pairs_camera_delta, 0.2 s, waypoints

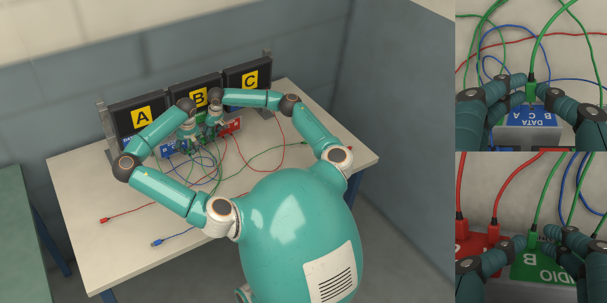R -63 -71 1784, -7 65 76, -74 47 -48, 16, tips 0 -13 143, 12 22 146, -12 18 147. L -154 -3 1570, -4 64 77, -89 32 -32, 7, tips 0 12 145, 12 -12 146, -12 -12 146. Base. Camera 2087, -2 -71 -70

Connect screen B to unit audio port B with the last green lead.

R: position x=+26 y=+9 z=-46 rotation rx=+0.1 ry=+5.0 rz=+4.9 grip=+23 thumb thumb_x=+0 thumb_y=-14 thumb_z=+2 index index_x=+0 index_y=+8 index_z=+1 middle middle_x=+0 middle_y=+11 middle_z=-1 | L: position x=+1 y=-1 z=+1 grip=-7 thumb thumb_x=+0 thumb_y=-14 thumb_z=-6 index index_x=+0 index_y=+12 index_z=-5 middle middle_x=+0 middle_y=+10 middle_z=-4 | base forward=+0 left=+0 turn_left=+0.0
